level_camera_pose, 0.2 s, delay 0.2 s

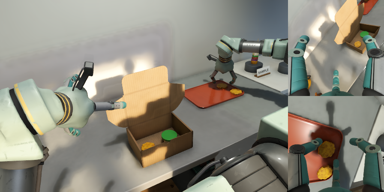R 386 506 1033, 14 90 41, 97 -22 14, 81, tips 0 -49 147, 42 24 147, -41 24 147. L -164 260 446, 9 50 86, 99 2 -12, 142, tips 0 82 147, 71 -41 147, -71 -41 147. Base. Camera 554, -5 48 87, 99 10 0
R597626508514590541597478514081t500500500i500500500m500500500 L459565361509550586599502488142t500500500i500500500m500500500 B500500500

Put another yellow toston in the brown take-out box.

R597632508515590541597478513075t500504500i496498500m504498500 L459565361509550586599503488142
